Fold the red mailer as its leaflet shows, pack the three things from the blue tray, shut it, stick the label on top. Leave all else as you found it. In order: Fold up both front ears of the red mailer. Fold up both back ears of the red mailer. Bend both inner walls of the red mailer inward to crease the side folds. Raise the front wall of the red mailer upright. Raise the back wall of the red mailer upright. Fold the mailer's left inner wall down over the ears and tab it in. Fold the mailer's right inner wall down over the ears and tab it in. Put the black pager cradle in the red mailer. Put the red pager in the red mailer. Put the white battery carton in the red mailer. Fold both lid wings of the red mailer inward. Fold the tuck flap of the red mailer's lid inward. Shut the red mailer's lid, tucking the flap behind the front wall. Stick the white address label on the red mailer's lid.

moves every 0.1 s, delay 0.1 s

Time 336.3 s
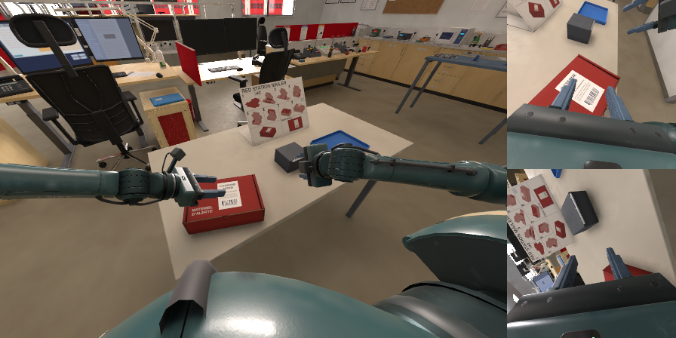C543 R539593354485567573513574434059e619551290 L473595336571553547555500417060e389525270 E484543

Le501491498
hold
hold
hold
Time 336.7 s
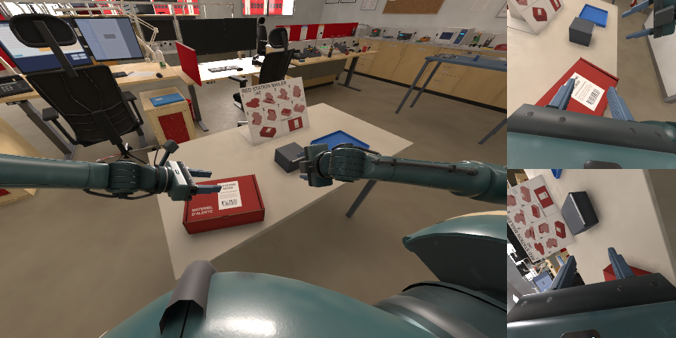C543 R539593354485567573513575435060e619551289 L471592336571553546555500416060e390518268 E484543

hold
hold
R500501499 L501500500
hold
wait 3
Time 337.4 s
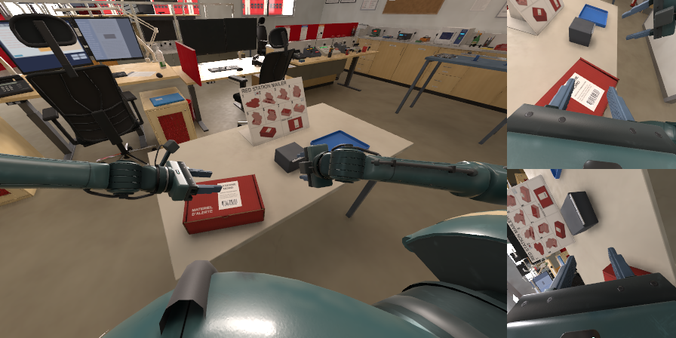C543 R539593353485567573513575435060e619551289 L471592336571553546555500416060e390518269 E484543

hold
hold
hold
hold
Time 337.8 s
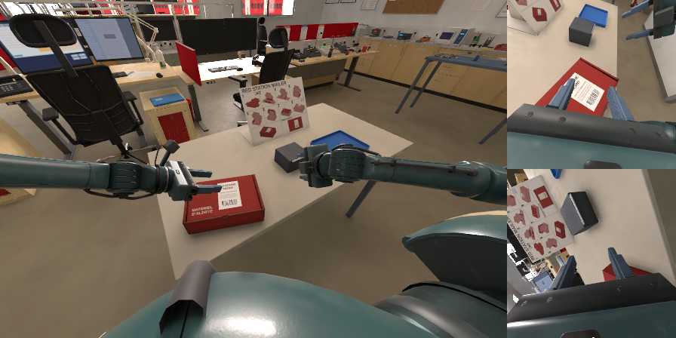C543 R539593353485567573513575435060e619551289 L471592336571553546555500416060e390518269 E484543

hold
hold
hold
hold
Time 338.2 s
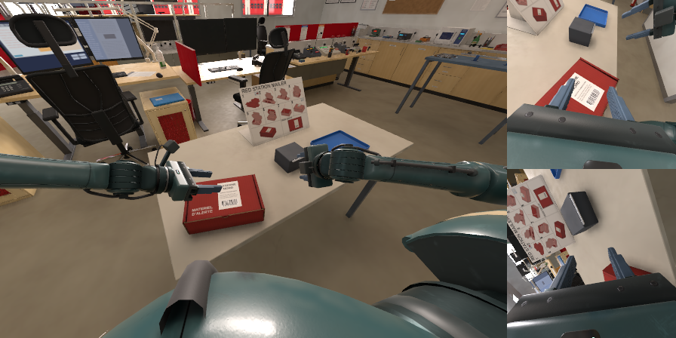C543 R539593353485567573513575435060e619551289 L471592336571553546555500416060e390518269 E484543

done
